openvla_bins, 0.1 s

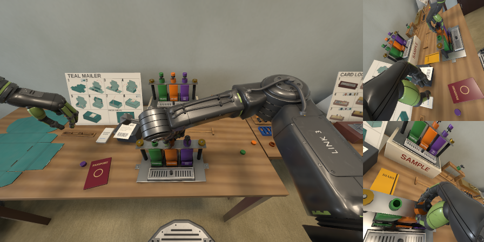R -43 81 484, -1 73 68, 30 -65 70, 24, tips 14 26 124, 24 65 126, 6 65 125, -10 42 56, -22 42 51. L -397 13 415, 0 73 68, -88 32 -34, 14, tips 15 -32 124, 23 -61 126, 7 -61 125, -10 -40 66, -21 -39 59. Base. Head 0 43. Camera 531, 0 -73 -68

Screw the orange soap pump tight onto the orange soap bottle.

127 127 128 130 156 156 23 128 128 128 128 128 128 128 128 128 128 128 128 128 128 128 128 128 128 128 128 128 37 128 128 128 128 128 128 128 128 128 128 128 128 128 128 128 128 128 128 128 128
